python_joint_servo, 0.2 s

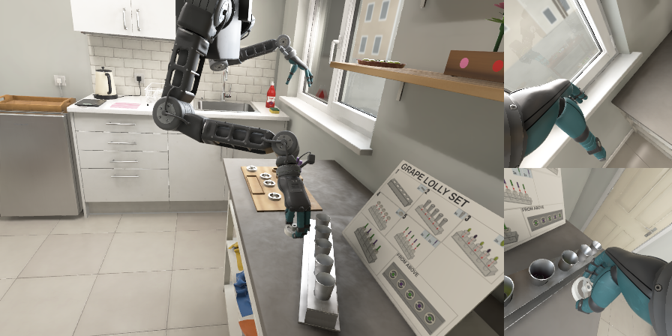R joints -18 12 13 104 -17 -70 63, 372 -480 109, 0 0 -100, 39 -92 0, 43, tips 15 12 124, 24 70 126, 5 70 125, -10 43 56. L joints -45 39 55 133 64 -74 -3, 323 499 383, 0 0 -100, -100 0 0, 96, tips 15 12 123, 21 -106 124, 4 -106 125, -13 -107 122. Torso joints 635. Base. Camera 334 -1195 553, -12 92 -37, 98 16 8
right.servo_j([-0.309, 0.215, 0.230, 1.817, -0.298, -1.229, 1.107])
right.gripper.move(0.043)
right.move_thumb(0.015, 0.012, 0.124)
right.move_index(0.024, 0.070, 0.126)
right.move_middle(0.005, 0.070, 0.125)
right.move_ring(-0.010, 0.043, 0.056)
left.servo_j([-0.777, 0.677, 0.963, 2.318, 1.122, -1.286, -0.046])
left.gripper.move(0.096)
left.move_thumb(0.015, 0.012, 0.123)
left.move_index(0.021, -0.106, 0.124)
left.move_middle(0.004, -0.106, 0.125)
left.move_ring(-0.013, -0.107, 0.122)
torso.move(0.635)
base.move(0.000, 0.000, 0.000)

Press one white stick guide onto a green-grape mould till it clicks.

right.servo_j([-0.207, 0.202, 0.283, 1.751, -0.343, -1.322, 1.164])
right.gripper.move(0.028)
right.move_thumb(0.017, 0.036, 0.120)
right.move_index(0.022, 0.057, 0.122)
right.move_middle(0.005, 0.059, 0.122)
